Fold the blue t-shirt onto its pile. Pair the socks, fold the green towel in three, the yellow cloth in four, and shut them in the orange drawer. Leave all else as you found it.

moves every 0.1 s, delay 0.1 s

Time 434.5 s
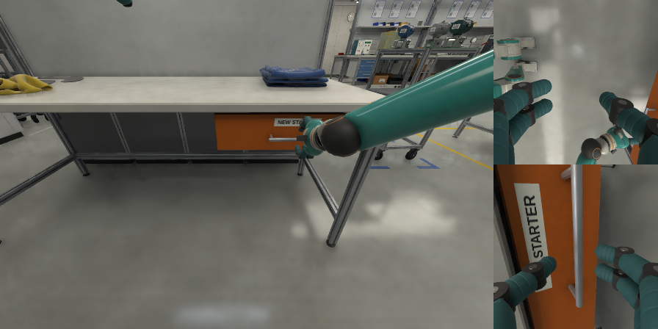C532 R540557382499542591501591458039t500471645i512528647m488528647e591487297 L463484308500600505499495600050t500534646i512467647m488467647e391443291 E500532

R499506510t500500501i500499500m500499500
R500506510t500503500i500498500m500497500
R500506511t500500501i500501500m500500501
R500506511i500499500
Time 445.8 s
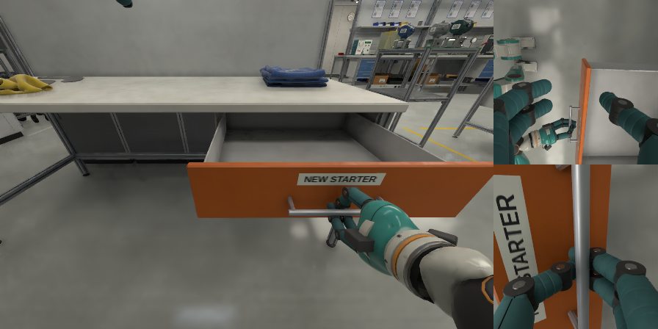C532 R541561313499544590500590456000t500501640i512501644m488501644e606503277 L463484308500600505499495600050t500534646i512467647m488467647e391443291 E500532

R501500493
R501500493
R500500493
R500500493
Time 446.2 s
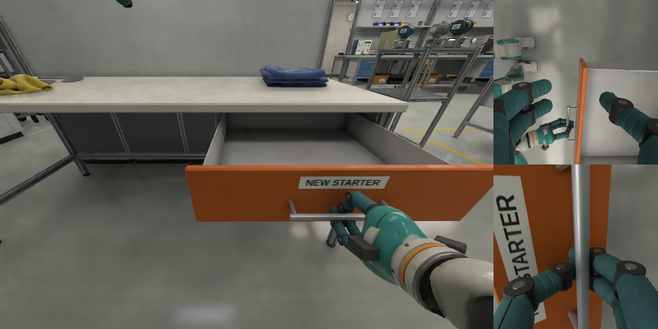C532 R541561310499544590500590456000t500501640i512501644m488501644e607504276 L463484308500600505499495600050t500534646i512467647m488467647e391443291 E500532

R501500493
R501500493
R500500493499500500500
R500500493
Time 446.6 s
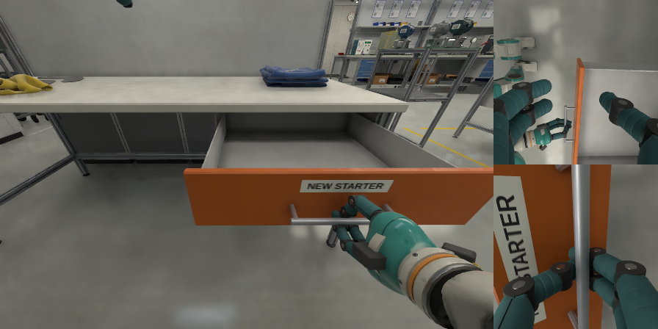C532 R542561308499544590500590456000t500501640i512501644m488501644e607505276 L463484308500600505499495600050t500534646i512467647m488467647e391443291 E500532

R500500493
R500500493
R500500493
R500500493t500518488e499501500
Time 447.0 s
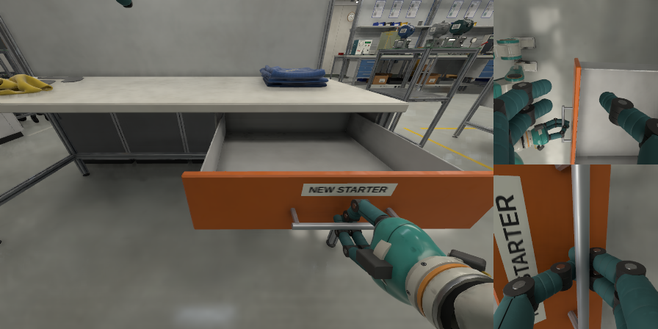C532 R541561306499545589500589455000t500501640i512501644m488501644e607506275 L463484308500600505499495600050t500534646i512467647m488467647e391443291 E500532

R500500492e499501501
R500500493
R500500493
R500500493
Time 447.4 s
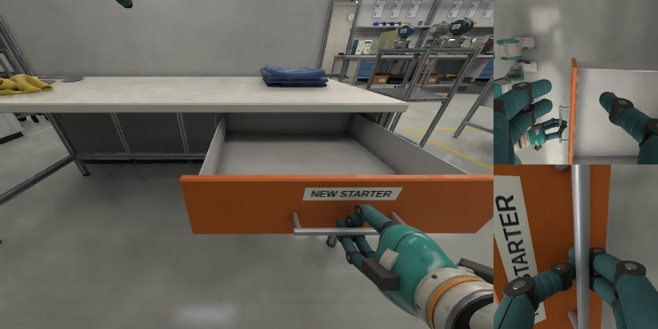C532 R542561303499545589500589455000t500501640i512501644m488501644e606507275 L463484308500600505499495600050t500534646i512467647m488467647e391443291 E500532

R500500493m500483490
R500500494
hold
hold
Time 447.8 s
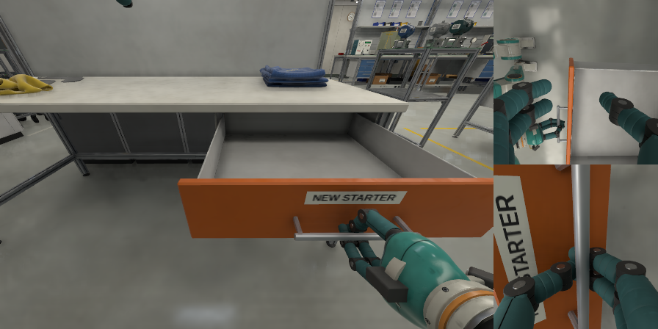C532 R542562301499545589500589455000t500501640i512501644m488501644e606508274 L463484308500600505499495600050t500534646i512467647m488467647e391443291 E500532

hold
Rt500509495i500491495m500491495
Rt500496502i500502501m500501501
Rt500486504i500511502m500511502
Rt500478504i500519502m500519502
Rt500472504i500524502m500520502
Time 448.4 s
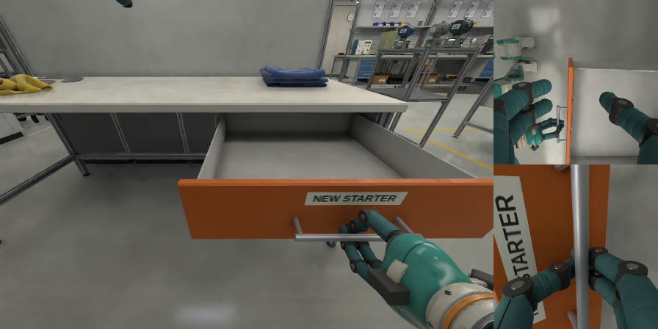C532 R542562300499545589500589455000t500498641i512505645m488504645e606508274 L463484308500600505499495600050t500534646i512467647m488467647e391443291 E500532

Rt500480502i500520501m500520501
Rt500488501
R500499502t500490501
Rt500491501i500502500
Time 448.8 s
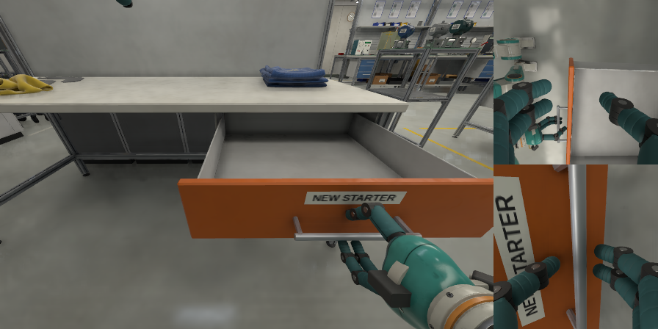C532 R542562300499545589501589455039t500473645i512529647m488529647e606508274 L463484308500600505499495600050t500534646i512467647m488467647e391443291 E500532

Rt500491501
hold
Rt500493501
hold
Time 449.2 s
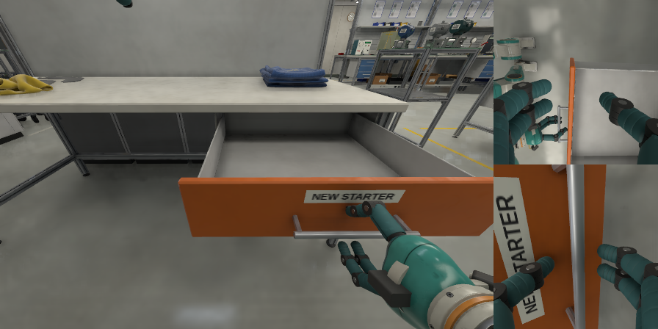C532 R542562300499545589500589455045t500468645i512530647m488531647e606508274 L463484308500600505499495600050t500534646i512467647m488467647e391443291 E500532

Rt500495501
Rt500496501
Rt500497501
hold
B498500500
Rt500498500 B488500500
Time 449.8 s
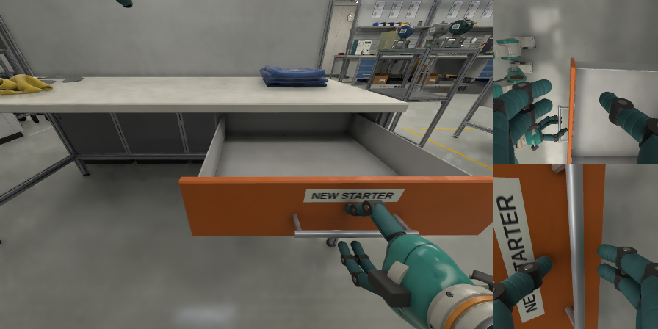C532 R542562300499545589500589455047t500466646i512530647m488531647e606508274 L463484308500600505499495600050t500534646i512467647m488467647e391443291 E500532

Rt500499500 B472500501
Rt500502500 B459499502
Rt500503500 B454499502
B459500501
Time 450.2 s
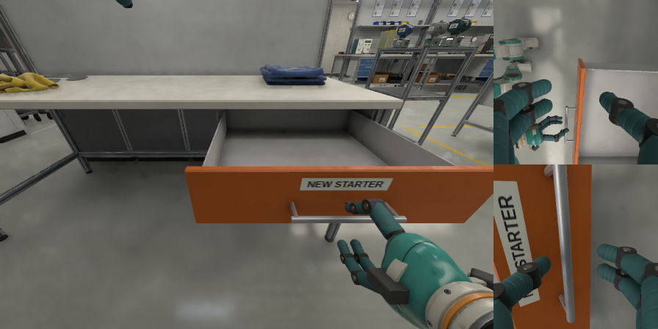C532 R542561301499545589500589455047t500466646i512530647m488531647e606508271 L463484308500600505499495600050t500534646i512467647m488467647e392443288 E500532

B472500501
Rt500501500
B500501500
B503503500
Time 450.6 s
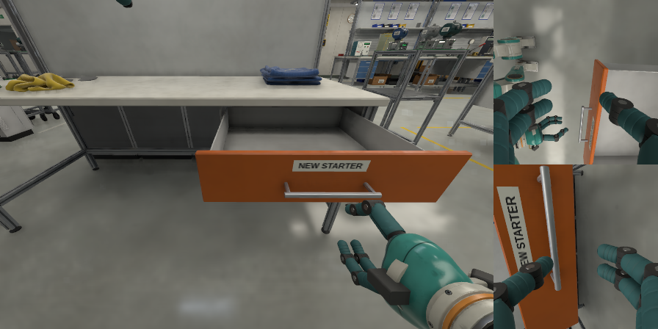C532 R542561301499545590501590455046t500468646i512530647m488531647e606508275 L463484308500600505499495600050t500534646i512467647m488467647e391444292 E500532

B502505500
B502507500
B501509500
B502510500
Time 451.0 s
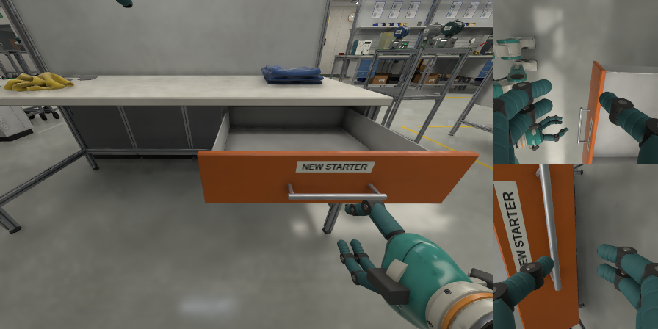C532 R542561301499545589500589455045t500468646i512530647m488531647e606508274 L463484308500600505499495600050t500534646i512467647m488467647e391443291 E500532

B502512500
B503514500
B503516500
B503517500
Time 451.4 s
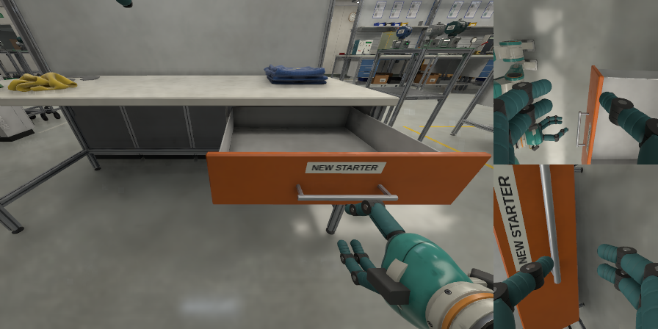C532 R541561301499545589500589455045t500468646i512530647m488531647e606508274 L463484308500600505499495600050t500534646i512467647m488467647e391443291 E500532

B504519500
B505521500
B505522500
B505524500
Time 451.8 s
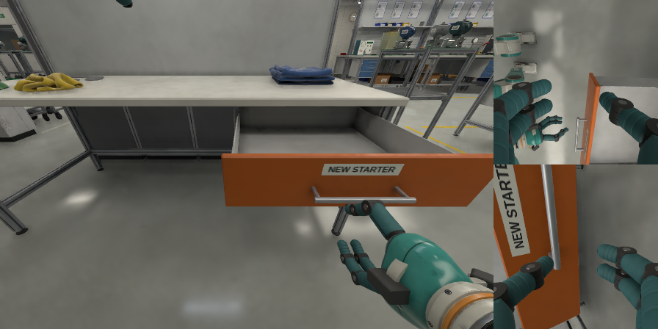C532 R542561301499545589500589455045t500468646i512530647m488531647e606508274 L463484308500600505499495600050t500534646i512467647m488467647e391443291 E500532

B505525500
B505527501
B506528501
B506530500
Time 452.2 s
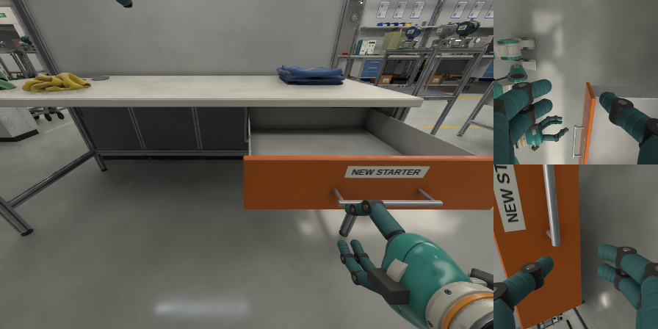C532 R542561301499545589500589455045t500468646i512530647m488531647e606508274 L463484308500600505499495600050t500534646i512467647m488467647e391443291 E500532

B506531500
B507532500
B507533500
B507534500
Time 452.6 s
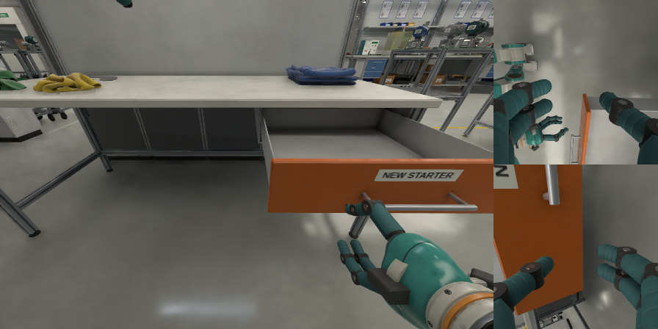C532 R542561301499545589500589455045t500468646i512530647m488531647e606508274 L463484308500600505499495600050t500534646i512467647m488467647e391443291 E500532

B508535500
B508535501
B508537501
B508538500
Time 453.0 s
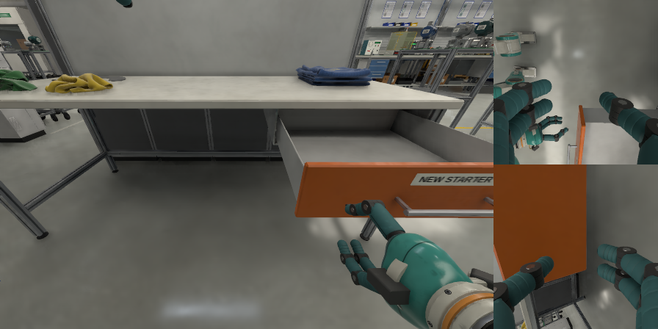C532 R542561301499545589500589455045t500468646i512530647m488531647e606508274 L463484308500600505499495600050t500534646i512467647m488467647e391443291 E500532

B508538500
B508538500
B508539500
B508540500
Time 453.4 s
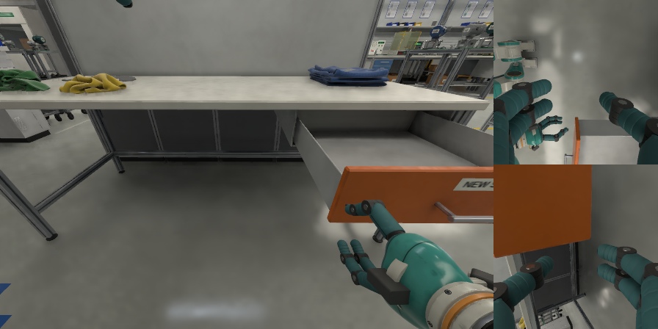C532 R541561301499545589500589455045t500468646i512530647m488531647e604508274 L463484308500600505499495600050t500534646i512467647m488467647e389443291 E500532

B508540501
B508540501
B509540500
B509540500
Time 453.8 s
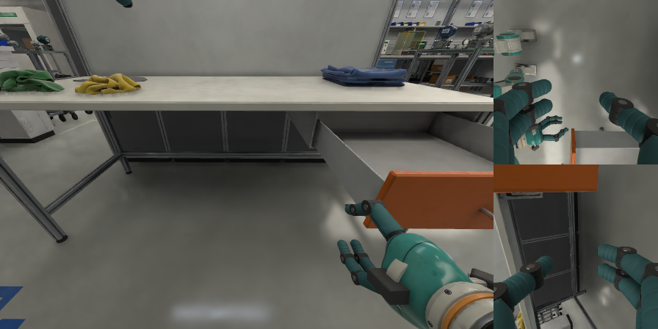C532 R542561301499545589500589455045t500468646i512530647m488531647e606508274 L463484308500600505499495600050t500534646i512467647m488467647e391443291 E500532

B508540500
B508540500
B509540500
B509540501
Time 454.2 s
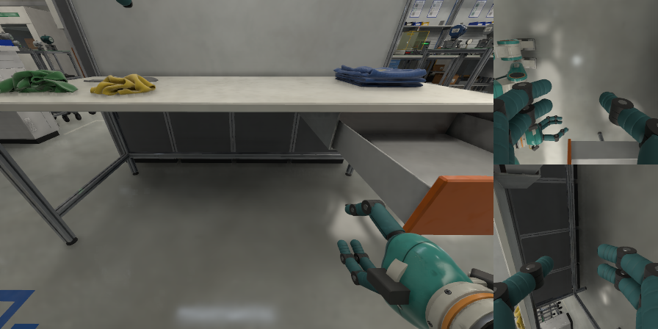C532 R542561301499545589500589455045t500468646i512530647m488531647e604508274 L463484308500600505499495600050t500534646i512467647m488467647e389443291 E500532

B508539501
B508538500
B508538500
B508538500
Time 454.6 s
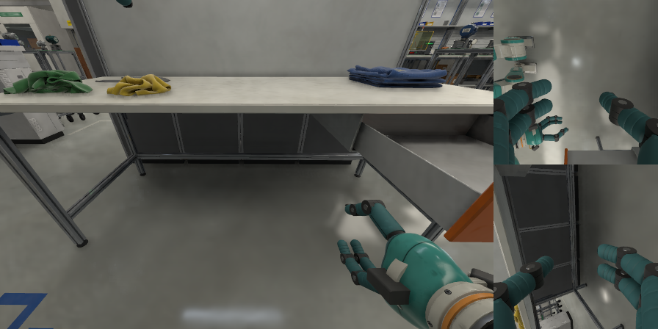C532 R542561301499545589500589455045t500468646i512530647m488531647e606508274 L463484308500600505499495600050t500534646i512467647m488467647e391443291 E500532

B508537500
B507536500
B507535501
B507534501
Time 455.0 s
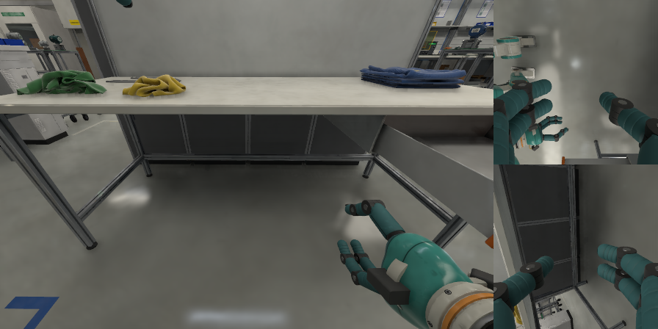C532 R542561301499545589500589455045t500468646i512530647m488531647e604508274 L463484308500600505499495600050t500534646i512467647m488467647e389443291 E500532

B507533500
B507532500
B507531500
B506529500
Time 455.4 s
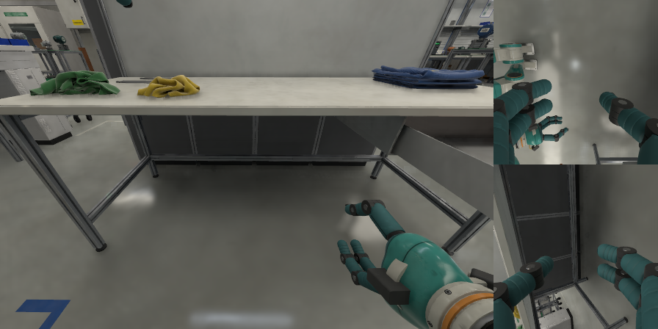C532 R542561301499545589500589455045t500468646i512530647m488531647e606508274 L463484308500600505499495600050t500534646i512467647m488467647e392443291 E500532

B506528500
B506527500
B505526500
B505524500
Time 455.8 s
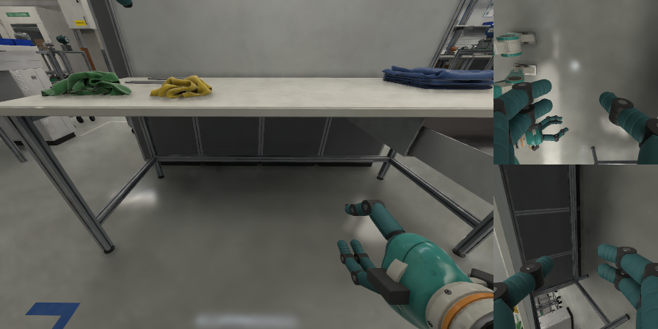C532 R542561301499545589500589455045t500468646i512530647m488531647e606508274 L463484308500600505499495600050t500534646i512467647m488467647e391443291 E500532

B505522500
B504520501
B504519501
B504518500
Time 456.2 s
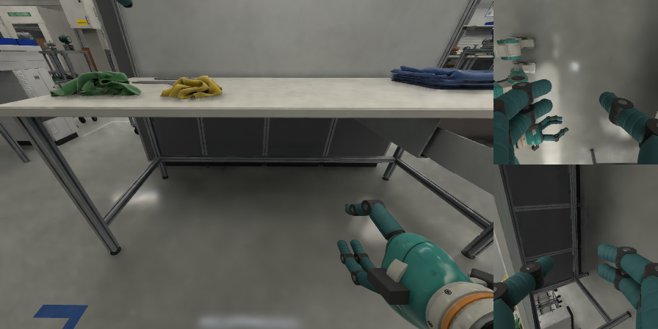C532 R542561301499545589500589455045t500468646i512530647m488531647e606508274 L463484308500600505499495600050t500534646i512467647m488467647e391443291 E500532

B503516500
B503514500
B503512500
B502510500
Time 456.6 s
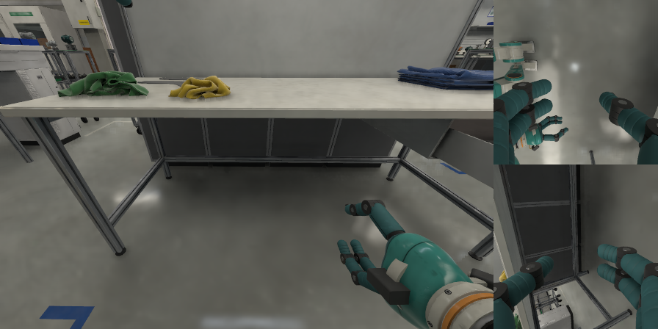C532 R542561301499545589501589455045t500468646i512530647m488531647e607508274 L463484308501600505499495600050t500534646i512467647m488467647e392443291 E500532

B501508500
B501507500
B501505500
B501503500
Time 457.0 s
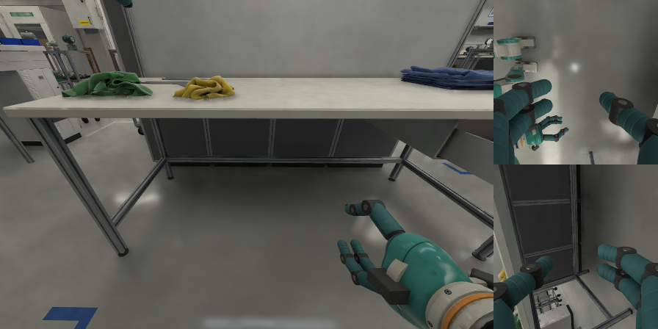C532 R542561301499545589500589455045t500468646i512530647m488531647e606508274 L463484308500600505499495600050t500534646i512467647m488467647e391443291 E500532

hold
hold
hold
hold
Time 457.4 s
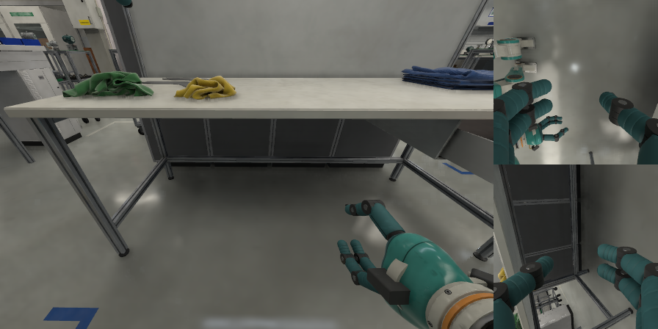C532 R542561301499545589500589455045t500468646i512530647m488531647e606508274 L463484308500600505499495600050t500534646i512467647m488467647e391443291 E500532

hold
R501486515495503502500 L498499504500507501500
R502472531489505505500 L497499507501515501500
R501467535487505506500 L497499508501517501500
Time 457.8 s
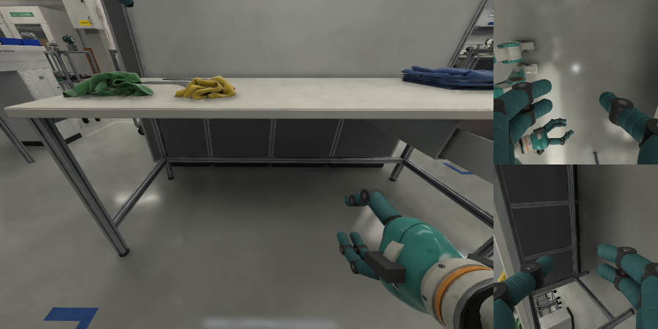C532 R542557305500550587497587451045t500468646i512530647m488531647e607505275 L462484309500600505506495600050t500534646i512467647m488467647e391444291 E500532

R501468533487506505500 L496499508501517501500
R501468532487506505500 L496498507501518501500
R501469530487506506500e506457513 L496498507501517501500
R501470527487506506500 L496499507501517501500
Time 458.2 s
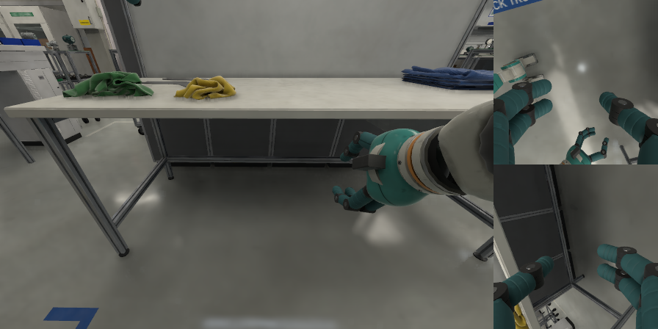C532 R542543319502566575485575435045t500468646i512530647m488531647e612488282 L460483312500600506533494594050t500534646i512467647m488467647e391445291 E500532

R501470524487505505500 L496499507501517502500
R501471520487505505500 L496498506501517502500
R501471517487506506500 L496498505501517501500e497495497
R501472512487506506500 L496498505502517501500e495489494
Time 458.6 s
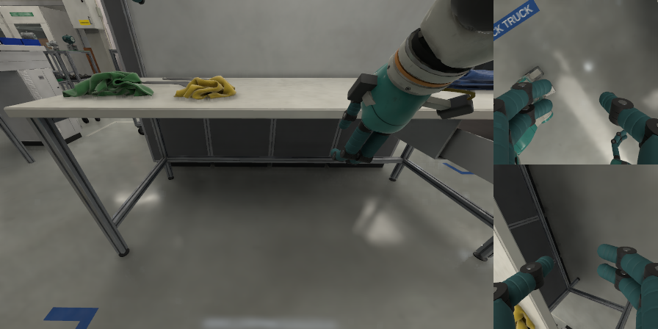C532 R542530329502579561474560424045t500468646i512530647m488531647e613471285 L459483315500600507556494582050t500534646i512467647m488467647e391446291 E500532

R500473508488507506500 L496497505502517501500e495492495
R500473504491510506500 L496498504501515501500
R499475501494514506500 L495500504501512502500
R499475500495517506500 L495498504502511502500
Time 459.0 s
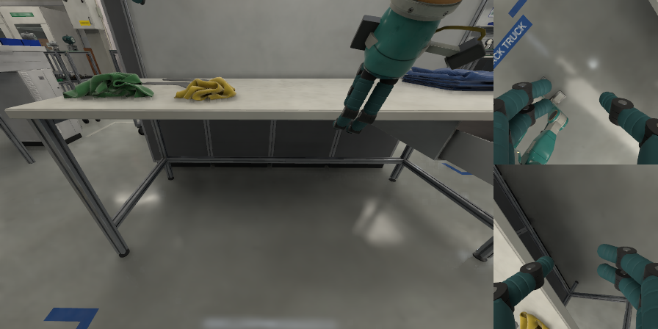C532 R542519331501588548459544420045t500468646i512530647m488531647e613462285 L457483317500600509574494567050t500534646i512467647m488467647e389444289 E500532

R498475500495517506500 L495497503501511501500
R498475500496517506500 L495497503501511501500
R497476500496517506500 L495497503501511501500
R497476499496517506500 L496498503501511502500
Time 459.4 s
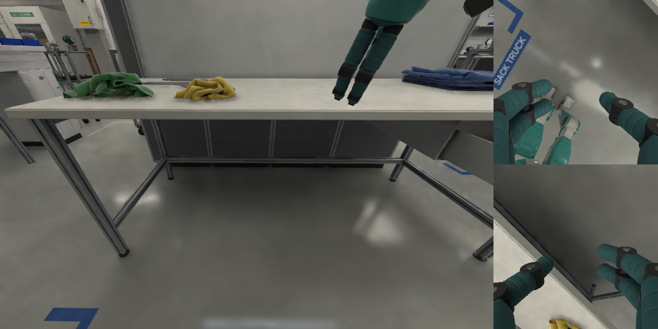C532 R541508331504591541435534432045t500468646i512530647m488531647e611457288 L455481319500599511585495553050t500534646i512467647m488467647e388444288 E500532

R497476498496517506500 L496498503502511502500
R496477498495516506500 L495498503502511501500
R496477497495516506500 L495498503501511501500
R496477496496517506500 L495497503501511502500
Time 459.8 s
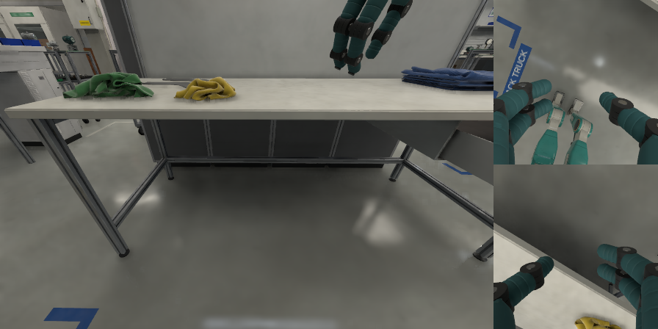C532 R540498330505594534417523448045t500468646i512530647m488531647e608453290 L452481320499599513593496537050t500534646i512467647m488467647e387444287 E500532

R495478495496517506500 L495497503501511502500
R495479494495516506500e494488503 L495497502502511501500
R495479494496516506500e494487502 L494498501502511501500
R495479492496517506500 L494497501501512502500
